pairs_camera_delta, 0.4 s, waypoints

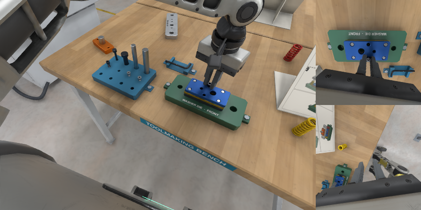R 365 71 182, 0 58 82, 8 81 -58, 27. L 156 -67 459, 0 59 81, -73 -55 40, 12. Base. Head 20 54. Camera 406, 0 -58 -81

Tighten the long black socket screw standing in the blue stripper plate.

R: position x=+0 y=+0 z=+0 | L: position x=+0 y=-1 z=+1 rotation rx=+0.4 ry=+30.2 rz=+42.1 grip=-12 | base forward=+0 left=+0 turn_left=+0.0
